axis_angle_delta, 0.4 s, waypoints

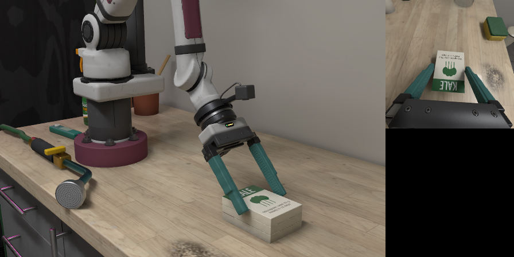R 457 13 955, 68 1 -73, 0 -100 -1, 80. Camera 896 -489 1258, -74 61 -27, 64 77 -1

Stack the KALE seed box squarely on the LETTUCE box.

position: -1.5 0.0 4.5
